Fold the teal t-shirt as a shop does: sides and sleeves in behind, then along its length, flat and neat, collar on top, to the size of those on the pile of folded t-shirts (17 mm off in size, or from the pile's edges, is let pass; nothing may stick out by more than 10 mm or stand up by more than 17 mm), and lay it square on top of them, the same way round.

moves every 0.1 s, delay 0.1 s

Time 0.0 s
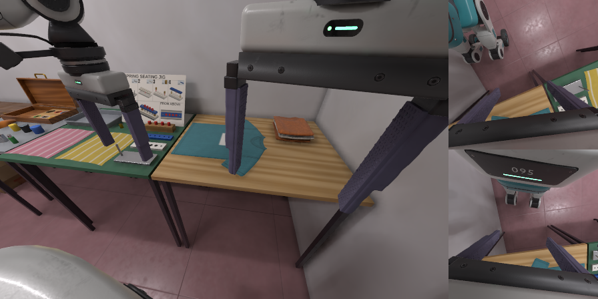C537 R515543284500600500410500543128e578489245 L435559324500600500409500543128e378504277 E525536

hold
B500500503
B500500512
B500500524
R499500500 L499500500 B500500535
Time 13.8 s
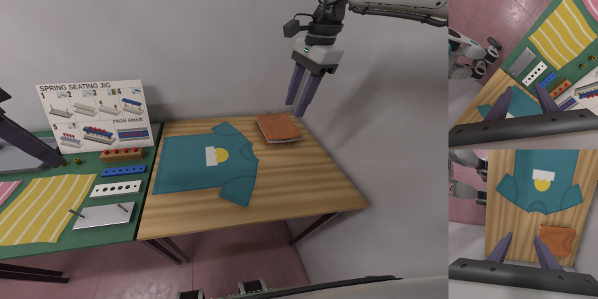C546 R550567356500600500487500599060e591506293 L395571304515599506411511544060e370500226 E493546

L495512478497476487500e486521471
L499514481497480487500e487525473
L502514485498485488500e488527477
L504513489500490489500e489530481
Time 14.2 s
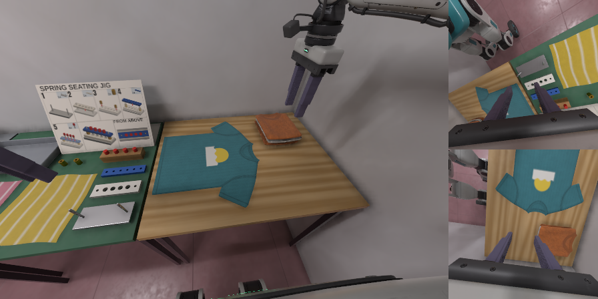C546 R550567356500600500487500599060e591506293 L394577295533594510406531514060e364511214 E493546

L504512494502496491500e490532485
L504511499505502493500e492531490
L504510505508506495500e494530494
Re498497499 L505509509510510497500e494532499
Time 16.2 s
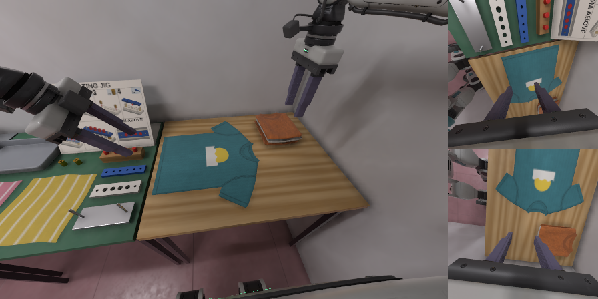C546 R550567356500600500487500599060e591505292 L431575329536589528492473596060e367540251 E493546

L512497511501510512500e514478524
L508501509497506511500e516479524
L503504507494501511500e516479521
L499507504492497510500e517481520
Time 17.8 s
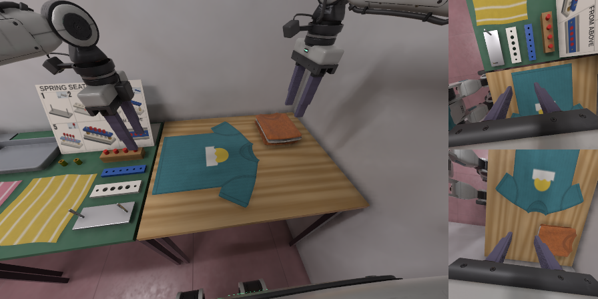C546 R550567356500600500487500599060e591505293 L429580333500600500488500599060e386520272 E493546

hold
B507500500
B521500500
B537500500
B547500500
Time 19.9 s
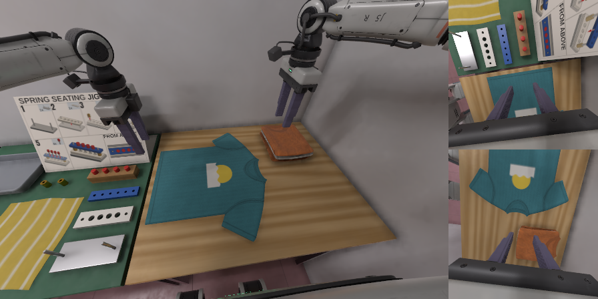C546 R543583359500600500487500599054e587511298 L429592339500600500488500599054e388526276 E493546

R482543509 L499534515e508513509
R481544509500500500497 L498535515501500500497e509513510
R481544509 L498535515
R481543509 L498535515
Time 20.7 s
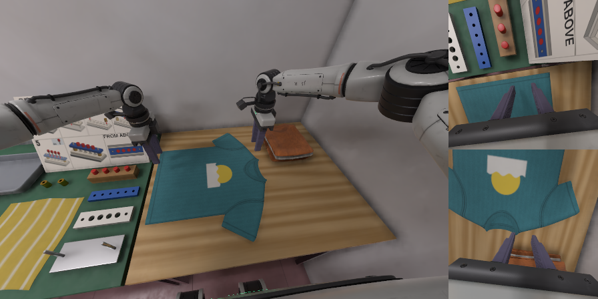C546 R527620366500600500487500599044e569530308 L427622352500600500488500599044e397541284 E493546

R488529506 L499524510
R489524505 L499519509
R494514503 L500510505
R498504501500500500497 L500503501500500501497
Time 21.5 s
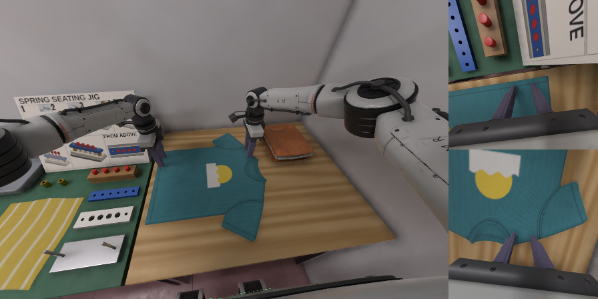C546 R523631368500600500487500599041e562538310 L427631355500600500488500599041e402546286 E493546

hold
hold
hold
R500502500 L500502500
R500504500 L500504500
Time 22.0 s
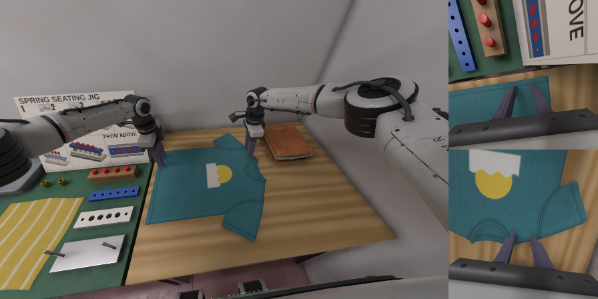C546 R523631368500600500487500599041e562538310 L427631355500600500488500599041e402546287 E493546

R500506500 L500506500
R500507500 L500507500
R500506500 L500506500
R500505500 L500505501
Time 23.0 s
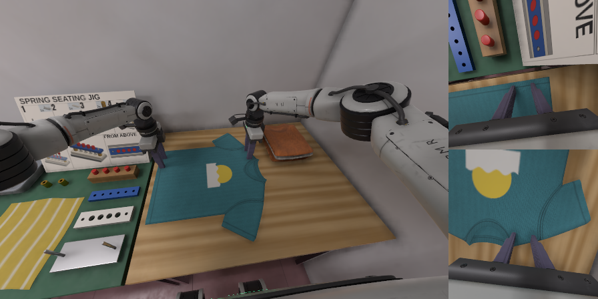C546 R523633369500600500488500599041e562540310 L427633355500600500488500599041e403547287 E493546

hold
hold
L500502500500500500497
R500502499500500500497
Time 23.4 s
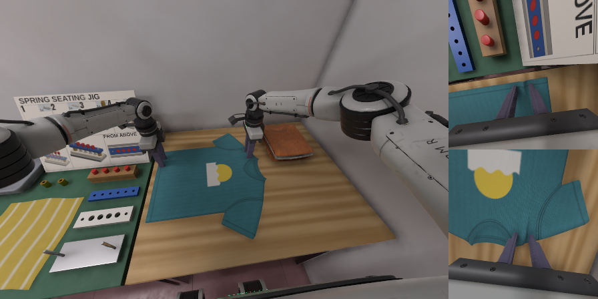C546 R523633369500600500488500599031e561540310 L427633355500600500488500599028e403547287 E493546

hold
hold
hold
R500502500500500500496 L500502500500499499495
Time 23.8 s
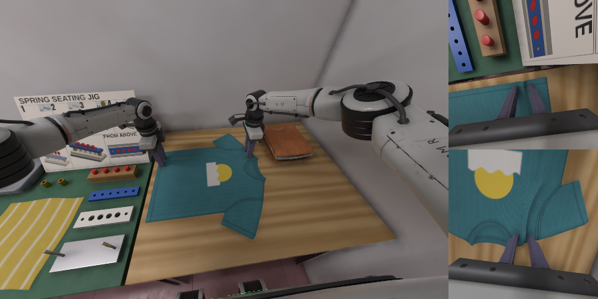C546 R523633368500600500488500599028e562540310 L427633355499600500488500599028e403547287 E493546

hold
L499502500500500500500
hold
hold
hold
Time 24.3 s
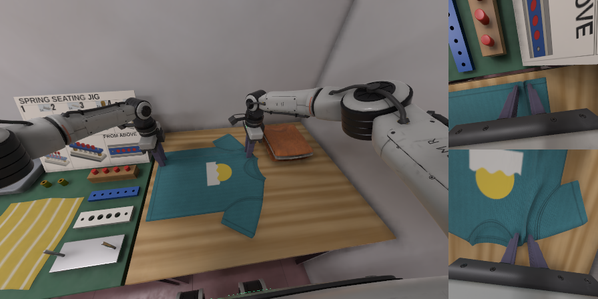C546 R523633368500600500488500599024e562540310 L427633355500600501488499599024e402547287 E493546

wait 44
R500502500500500500493 L500502500499500500494
hold
hold
R500502500500500500504
hold
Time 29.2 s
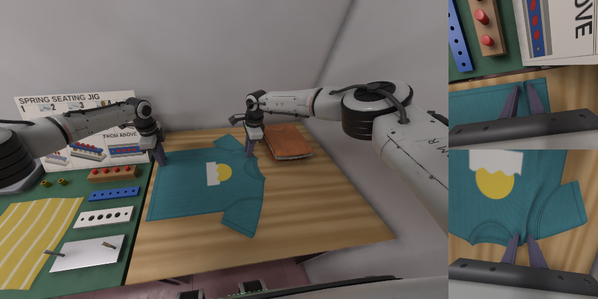C546 R523633369500600500488500599019e562540310 L427633355500600500488500599018e403547287 E493546

hold
R501502500500500500493 L500502500500500500494
hold
hold
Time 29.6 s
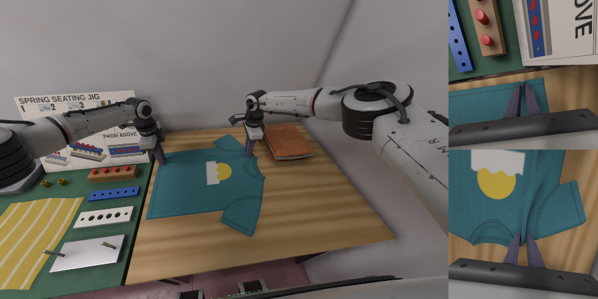C546 R523633369500600500488500599018e562540310 L427633356500600500488500599012e403547287 E493546

R501502499500500499504
hold
hold
R500502500
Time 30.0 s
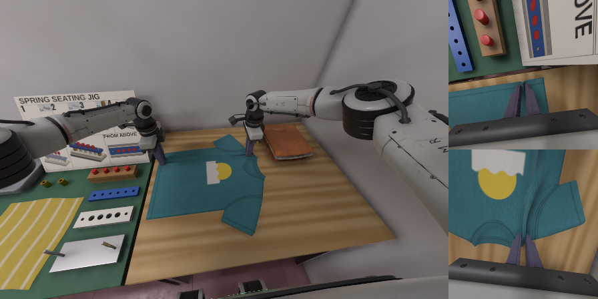C546 R523633368500600501488499599012e562539310 L427633356500600500488500599012e403547287 E493546

R500502500499499500496 L499502499500500500496
hold
R500502500500500500495 L500502500500500500496
R501502500500500500504
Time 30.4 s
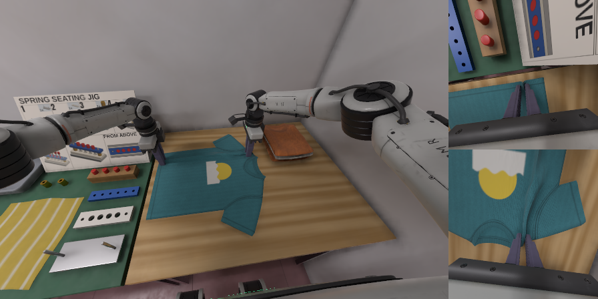C546 R523633369500600500487500599012e562540310 L427633355500600500488500599007e402547287 E493546

L500503500500500500497
hold
R501502499500500500495 L499502499
hold
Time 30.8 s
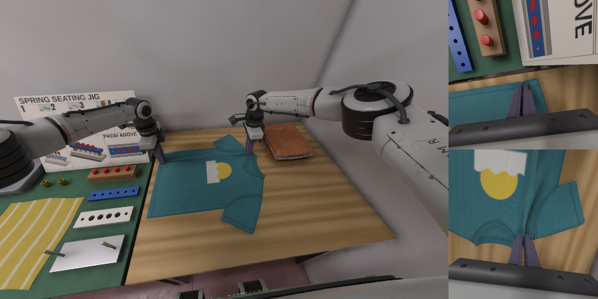C546 R523633369500600500487500599007e562540310 L427633356500600501488499599004e402547287 E493546

hold
L500502499499499500490
hold
hold
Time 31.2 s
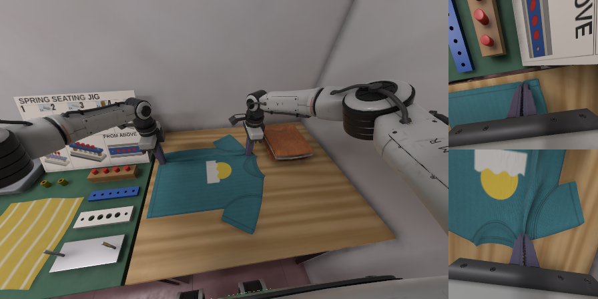C546 R523633368499600500487500599003e563540310 L427633355500600500487500599003e403547287 E493546

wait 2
R501498499 L500498499
R502493499 L500493498
R503488499 L501488499500500500500
R503484499 L502485499
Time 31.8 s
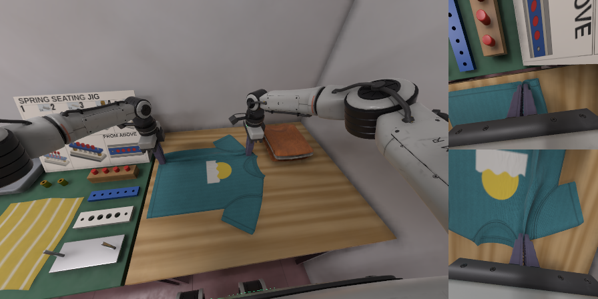C546 R523631368500600500487500599003e564537309 L427631355500600500487500599003e402545286 E493546

R502483499 L502483499
R503482499 L502482499
R503481499 L502481499
R503480500 L502480499
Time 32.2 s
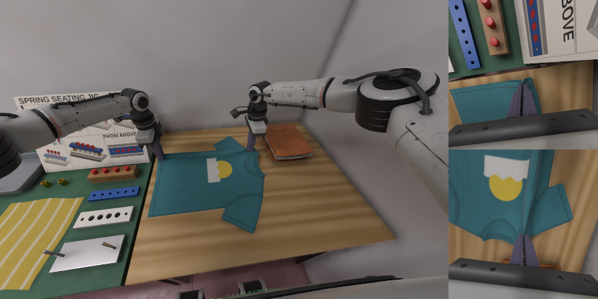C546 R524623367500600500487500599003e567533309 L428623355500600500487500599003e400542286 E493546

R503478500 L503478499
R504477499 L503477499e501485501
R504476500 L503476500
R504475500 L504475500
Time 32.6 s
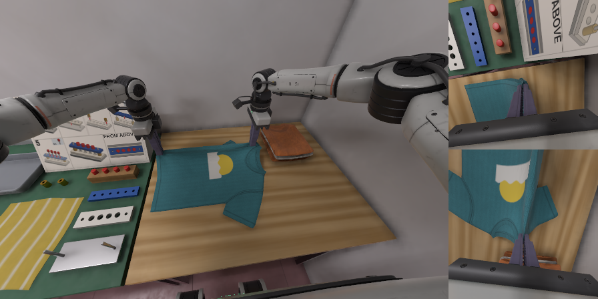C546 R526614367500600500487500599003e569527308 L430614354500600500487500599003e400536286 E493546

R504475501 L504474501501500500500
R505473501502500500500 L505473502502500501500
R505472502503501500500e507482494 L505472502503500501500
R505472502504501500500e507481493 L505472502503500501500
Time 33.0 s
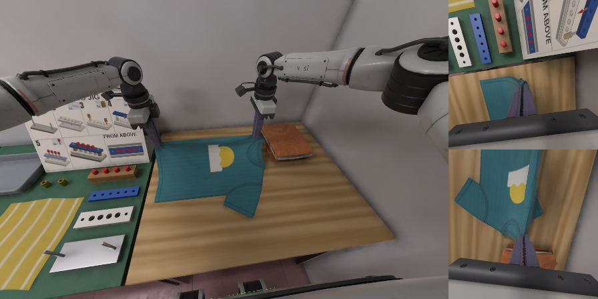C546 R528602368499600502487498599003e572521306 L432602355499600502488498599003e400531285 E493546

R505472503504500500500e508482492 L504472502504500500500
R506471503505500500500 L505471503505500500500
R506471503506500500500 L505471503506500501500
R505471504506500501500 L505472504506500501500e498483494
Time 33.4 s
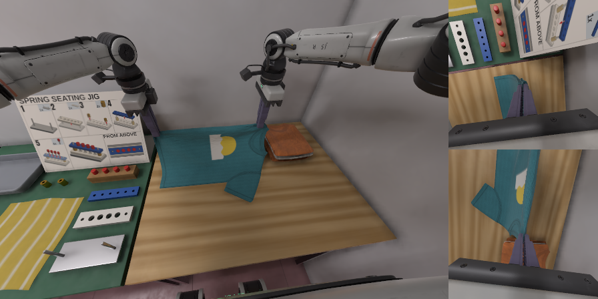C546 R530589369499600509488491599003e576513302 L434589356499600509488491599003e399525283 E493546

R504471505506500501500 L504471504506500501500
R503472504506500500500 L503472505506500501500
R503472506506500500500 L503472506506500501500
R503472508507500501500 L503472507507500501500
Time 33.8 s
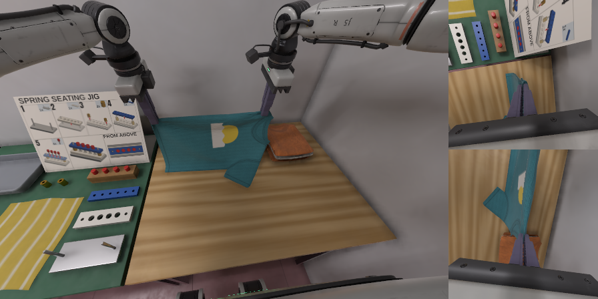C546 R532577371498598518488481598003e580507299 L435577358497598519488481597003e399518281 E493546

R503473510508500501500 L503472510508500501500
R502474511508500501500 L502474512508500501500
R501474513508500501500 L501475513508500501500
R501475514508500501500 L501475513508500501500e504488498
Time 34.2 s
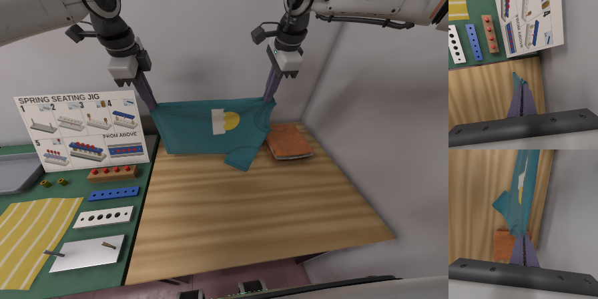C546 R533565375496596529488470595003e582504296 L437565362496596529489470595003e399514280 E493546

R501477514507500501500 L500476514507500501500e505488498
R500478514507500500500 L500478514507500501500
R499479514507500500500 L499480514507500501500
R498481513506500501500 L498481513506500500500
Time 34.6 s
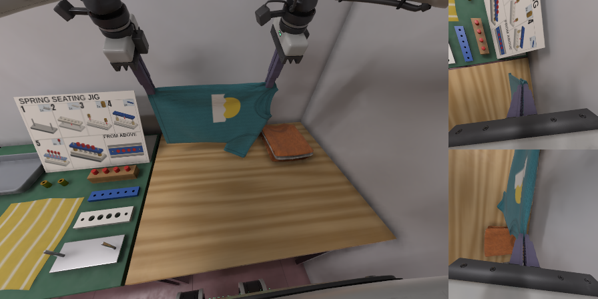C546 R533555382495592539489460591003e580501295 L437555368495592539489460591003e401510280 E493546

R498483513506500501500 L498482513506500500500
R499484514506500500500 L499484514506500501500
R499485514505500500500 L498486514505500501500
R498486513504500501500 L498487513504499501500
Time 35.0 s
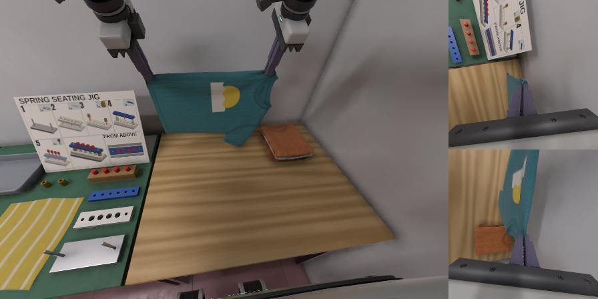C546 R532547387494588547489453588003e578500295 L436547374494588547490453588003e404508280 E493546

R498489512504500501500 L498488512504499501500
R499490511504500500500 L499489512504500501500
R499491511504500500500 L499491511504500500500
R499492509 L499493509503500500500
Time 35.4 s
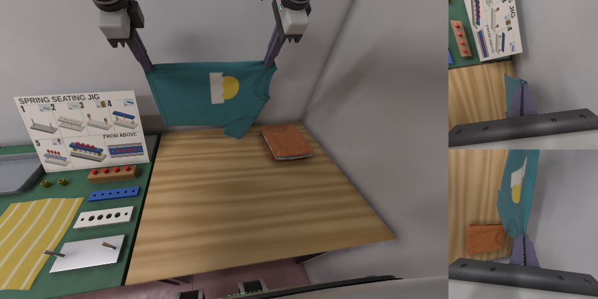C546 R531542393494586551489448585003e575500296 L435542380493586551489448585003e407508281 E493546

R500496505 L499496505
R500499502501500500500
hold
hold
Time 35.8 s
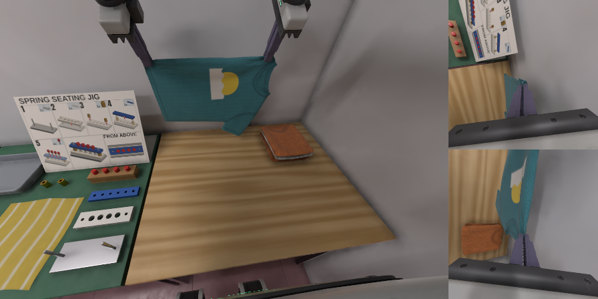C546 R531541394493585553489447584003e574500297 L435541381493585553489447584003e408507282 E493546

hold
hold
hold
hold
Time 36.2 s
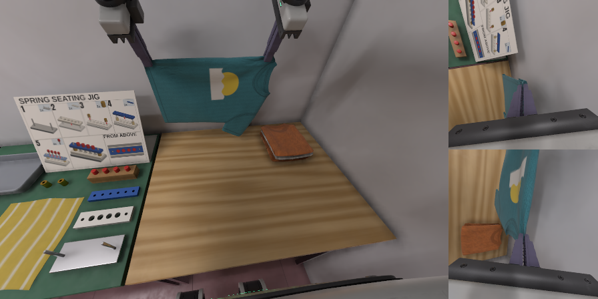C546 R531541394493585553489447584003e575500297 L435541381493585553489447584003e408507282 E493546

hold
hold
hold
hold
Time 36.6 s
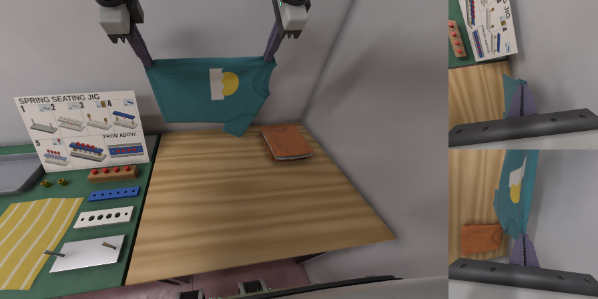C546 R531541394493585553489447584003e575500297 L435541381493585553489447584003e408507282 E493546

hold
hold
hold
hold
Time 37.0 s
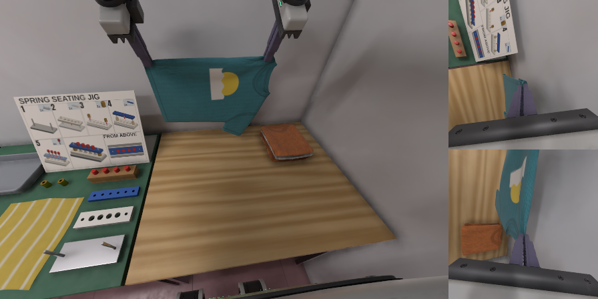C546 R531541394493585553489447584003e575500297 L435541381493585553489447584003e408507282 E493546

R500504497 L500504497500500500500
R500509494499500500500 L500509494
R500511492 L499511492499500500500
R500512491499500500500e507498496 L500511491e491500495
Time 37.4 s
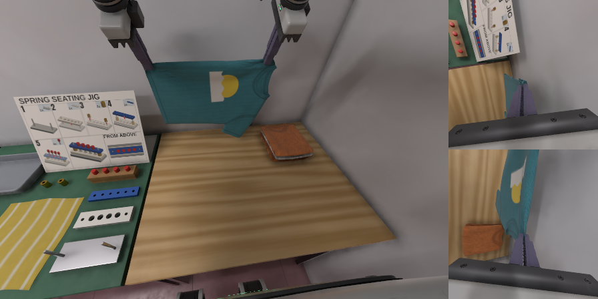C546 R531544392493585552489448584003e577501296 L435544379493585552489447584003e405509281 E493546

R501511490499500500500 L500511490499500500500
R501510488499500500500 L500511488499500500500
R501511487498500500500 L500511487498500500500
R501511486498500499500 L501511486498500500500
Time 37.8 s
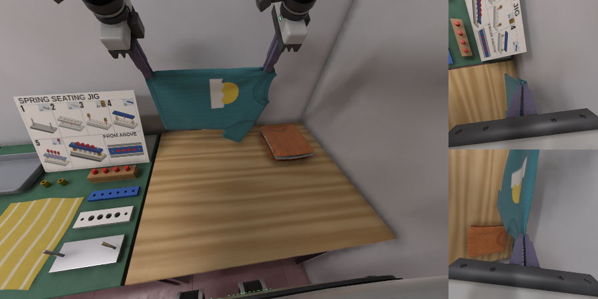C546 R531549387493586550489449585003e581500294 L435549374493586551490449585003e400509279 E493546

R501511485498500499500 L501511485498500499500
R501510484498500500500 L501511484498500499500
R501510483498500500500 L501511483498500500500
R501512483498500500500 L501512483498500500500
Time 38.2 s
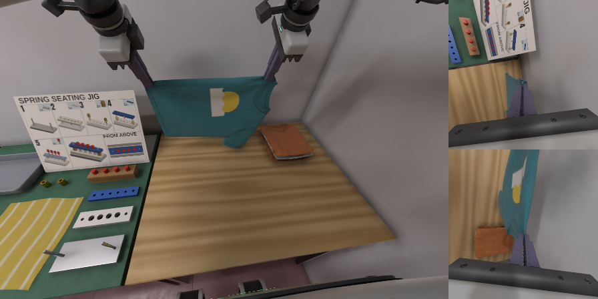C546 R532553380494588548489452587003e586499292 L436554367494587548489451587003e395510276 E493546

R501513483498500500500 L501513483498500500500
R501513483498500500500 L501513483498500500500
R501514483 L501513483498500500500e491500493
R501515483498500499500 L501514483498500500500
